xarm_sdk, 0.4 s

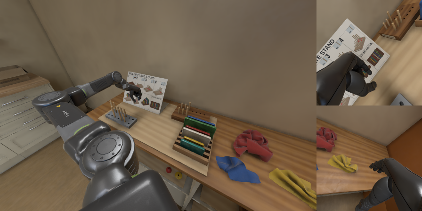R 501 -189 313, 0 0 -100, 100 0 0, 96, tips 15 -12 123, 21 106 124, 4 106 125, -13 107 122, -28 104 102. L 230 715 190, 5 1 -100, -99 -14 -5, 10, tips 15 -29 124, 16 -64 125, 7 -43 74, -10 -40 66, -21 -39 60. Base. Head 60 36. Camera 44 78 611, 40 70 -59, 86 -51 -2
right.set_servo_cartesian([501.0, -189.2, 313.0, -179.9, 0.0, 90.0])
right.set_gripper_position(850)
right.move_thumb(14.9, -12.0, 123.1)
right.move_index(21.1, 105.6, 124.2)
right.move_middle(3.9, 106.3, 125.3)
right.move_ring(-12.5, 106.7, 121.6)
right.move_little(-28.1, 104.4, 102.2)
left.set_servo_cartesian([229.8, 715.2, 189.8, -177.3, 0.0, -82.0])
left.set_gripper_position(86)
left.move_thumb(15.3, -28.9, 124.4)
left.move_index(15.5, -63.9, 125.4)
left.move_middle(6.6, -43.3, 74.0)
left.move_ring(-9.9, -40.4, 65.8)
left.move_little(-21.5, -38.9, 59.5)
base.move(0.0, 0.0, 0.0)
head.move(59.6, 35.8)

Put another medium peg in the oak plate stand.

right.set_servo_cartesian([500.9, -189.1, 313.1, -179.9, 0.0, 90.0])
left.set_servo_cartesian([136.0, 756.5, 184.8, -176.6, 0.2, -85.1])
left.move_thumb(15.2, -28.9, 124.4)
left.move_index(15.4, -63.7, 125.4)
left.move_middle(6.5, -43.4, 74.1)
left.move_ring(-9.9, -40.4, 66.0)
left.move_little(-20.9, -38.9, 58.9)
base.move(-0.1, 0.2, 0.0)
